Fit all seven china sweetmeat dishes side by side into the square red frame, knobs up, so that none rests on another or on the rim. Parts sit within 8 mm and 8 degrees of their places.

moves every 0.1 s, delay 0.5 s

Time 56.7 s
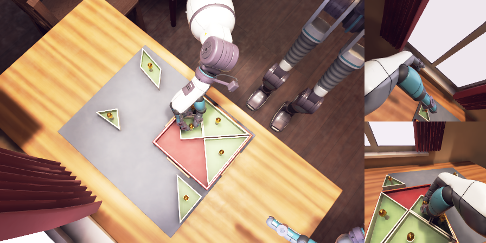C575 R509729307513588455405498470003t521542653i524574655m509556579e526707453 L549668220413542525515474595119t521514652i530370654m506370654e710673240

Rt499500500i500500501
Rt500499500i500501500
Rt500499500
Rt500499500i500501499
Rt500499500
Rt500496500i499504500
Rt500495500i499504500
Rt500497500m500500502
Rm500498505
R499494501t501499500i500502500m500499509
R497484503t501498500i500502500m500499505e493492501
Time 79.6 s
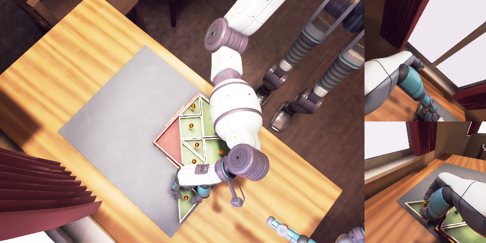C575 R505731250482586452406500535014t521534653i523582654m509554593e541719376 L549668220413542525515474595119t521514652i530370654m506370654e710673240

Rt500503501i500498501m500500501
Rt500502501
Rt500503500i500497500
Rt500505500i501494500
Rt500505500
Rt500499500i501495500
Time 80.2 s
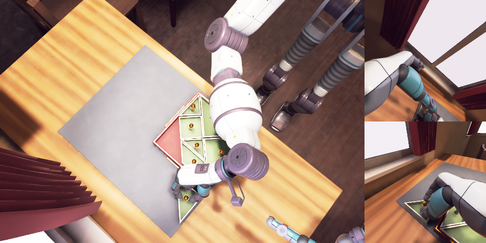C575 R505731250482586452406500535009t521537653i523581654m508554592e541719377 L549668220413542525515474595119t521514652i530370654m506370654e710673240

Rt500499500i501495500
R499501500t500505499i500497499m500500499
Rt501510498i501494498m500500497
Rt501512497i501493497m500499496
Rt501510497m500499496
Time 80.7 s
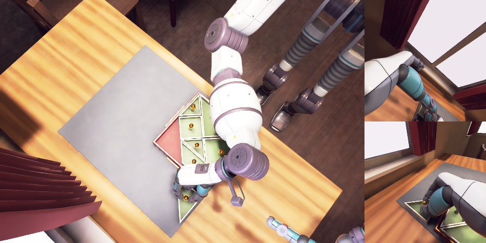C575 R505731250482586452406500535003t521541654i524575655m509554593e541719377 L549668220413542525515474595119t521514652i530370654m506370654e710673240

Rm500500496
Rm500500496
R499499500m500500496
R499493501
R497487501500498500500m500500496
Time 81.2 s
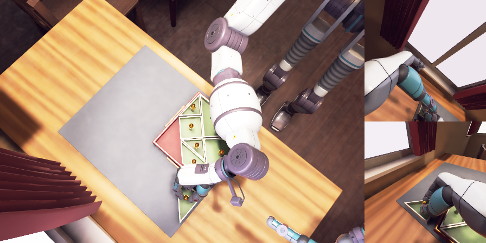C575 R505731250482586452406500535001t522542653i524574655m509553589e541719377 L549668220413542525515474595119t521514652i530370654m506370654e710673240

R495484502500492500500
R492486504500486500500m500500496e479493519
R490490506500482500500e475492526
R489492506500480500500m500501498e475492529
R489495505500480500500e477491530
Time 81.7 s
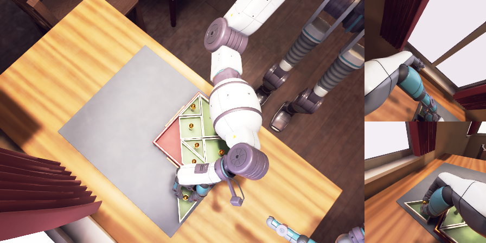C575 R505729250483586452406500534001t521542653i524574655m509554584e540719377 L549668220413542525515474595119t521514652i530370654m506370654e710673240

R489496505499480500500
R488498505499479500500m500501499
R488500505499479499500
R488500505499479499500
R488500505499480499500
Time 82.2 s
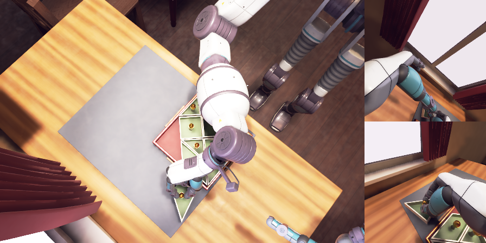C575 R501724252495586450400499509001t521542653i524574655m509554580e531716385 L549668220413542525515474595119t521514652i530370654m506370654e710673240

R488502505499480500500e479483523
R489503505499480500500
R490505504500481500500
R491507504500482499500
R493507502499485499500
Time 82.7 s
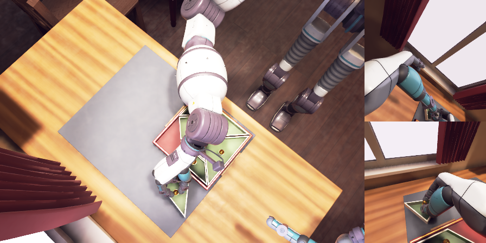C575 R496724255513586451404499473002t521542653i524574655m509555579e521710399 L549668220413542525515474595119t521514652i530370654m506370654e710673240

R493507502499489499500
R497509501499493500500
R498510501500496500500
R500508501500498500500
hold
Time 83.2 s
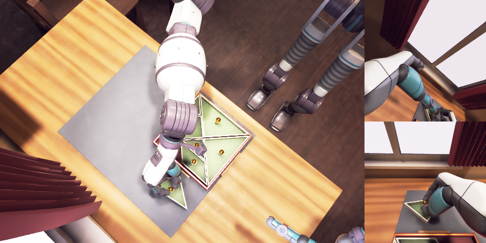C575 R492727257529587459418499442002t521542653i524574655m509555579e511701408 L549668220413542525515474595119t521514652i530370654m506370654e710673240

R500501500
hold
R500500500
hold
hold
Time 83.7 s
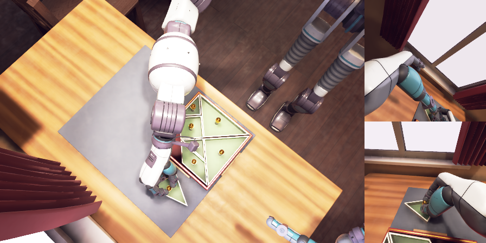C575 R491731257532586461423499436002t521542653i524574655m509555579e511700409 L549668220413542525515474595119t521514652i530370654m506370654e710673240

R500501500
R500502500t502506499i501494499
R500502500t500502500i500498500
Rt500499500i500501500
hold
Ri500501499
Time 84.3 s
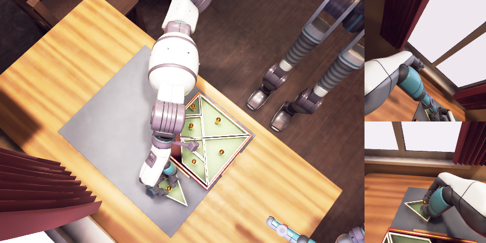C575 R491731257532586461423499436002t521542653i524574655m509555579e511701409 L549668220413542525515474595119t521514652i530370654m506370654e710673240

Rt500499500
Rt500497500i500503500
Rt500492500i499507500m500499504
Ri499507500m500498508
Rt500496500i499504500m500499511
Ri499500500
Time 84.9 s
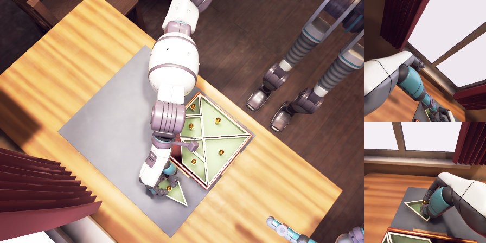C575 R491731257532586461423499436005t521541653i524576655m509555579e511701409 L549668220413542525515474595119t521514652i530370654m506370654e710673240

R501500500500503500500m500500503
R501500501500507500500i500499500m499500503
R502500501500512500500
R501499501500515500500e510511496
R503499500500517500500m500501502
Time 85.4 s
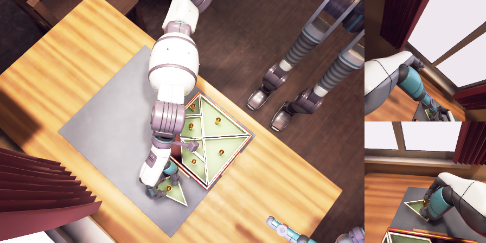C575 R491732257532586461423499436014t521533653i523583655m509553586e511701409 L549668220413542525515474595119t521514652i530370654m506370654e710673240

R502499500501519500500
R502500500501519500500
R502500500501519501500
R502500500501519501500e515512484
R503499499501519501500
